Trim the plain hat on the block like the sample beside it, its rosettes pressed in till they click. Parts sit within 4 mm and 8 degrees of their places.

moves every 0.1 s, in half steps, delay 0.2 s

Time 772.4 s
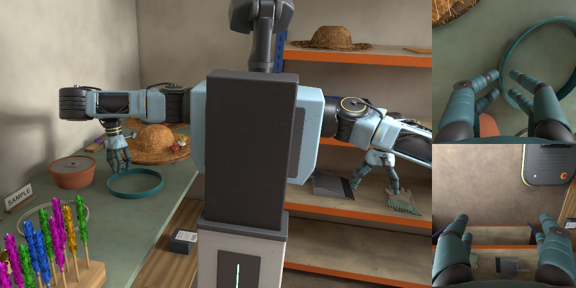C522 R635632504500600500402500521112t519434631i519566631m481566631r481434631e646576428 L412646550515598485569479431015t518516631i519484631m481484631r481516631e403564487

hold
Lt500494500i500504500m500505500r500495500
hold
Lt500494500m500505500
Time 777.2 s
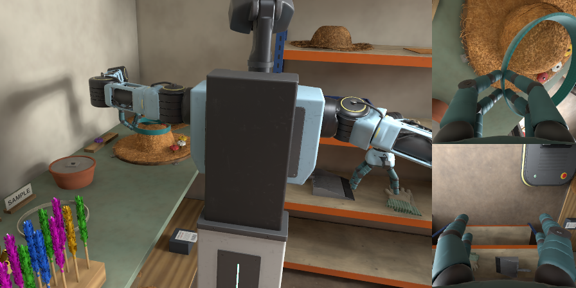C522 R635632504500600500402500521112t519434631i519566631m481566631r481434631e646575428 L413618604519598508589480542000t518506632i519490631m481492631r481508631e415562525

L494560521
L492560507
L494548500
L495530497
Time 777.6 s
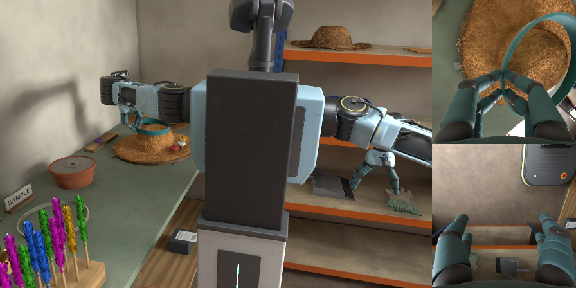C522 R635632504500600500402500521112t519434631i519566631m481566631r481434631e645575428 L413625611518598510583480552000t518506632i519490631m481492631r481507631e419564531

hold
L499504498
hold
Lt500496498m500506498r500493497
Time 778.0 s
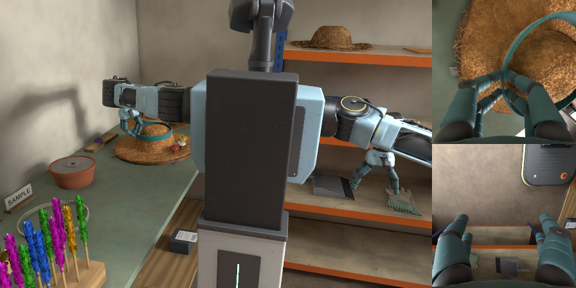C522 R635632504500600500402500521112t519434631i519566631m481566631r481434631e645575428 L412631611517598511583479552000t518506632i519490631m481492631r481507631e419566531

hold
L499504496501500498500
L496514495504500493500
L491528492509502487500
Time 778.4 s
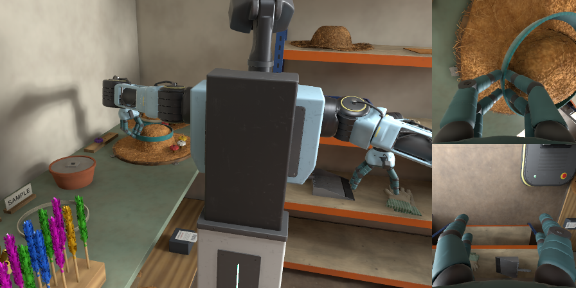C522 R635632504500600500402500521112t519434631i519566631m481566631r481434631e646575428 L412631611517598511583480552000t518506631i519490631m481491631r481507631e419566531

L486540490513502479500
L482546489516504476500
L481550487516504476500
L482544489515502479500
